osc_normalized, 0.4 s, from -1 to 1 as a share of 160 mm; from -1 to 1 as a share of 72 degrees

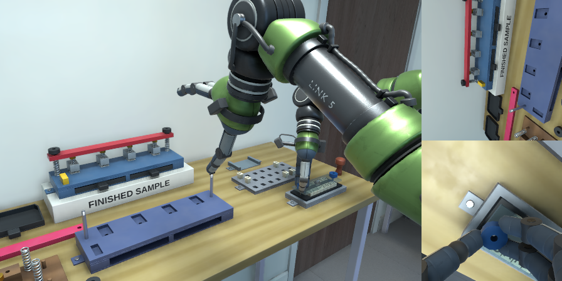R 569 -148 53, 0 -1 -100, 65 -76 1, 11, tips 0 -15 144, 12 15 145, -12 12 145. L 519 221 290, 83 0 -55, -55 0 -83, 126, tips 0 75 145, 12 -74 147, -12 -74 147. Base. Camera 42 534 471, 77 -54 -34, -57 -82 2

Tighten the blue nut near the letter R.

[-0.001, 0.004, 0.003, 0.001, 0.003, -0.271, 1.00, 0.000, 0.000, 0.000, 0.000, 0.000, 0.000, 0.000, 0.000, 0.000, 0.000, 0.000, 0.000, 0.000, 0.000, 0.000, -1.00, 0.000, 0.000, 0.000, 0.000, 0.000, 0.000, 0.000, 0.000, 0.000, 0.000, 0.000, 0.000]
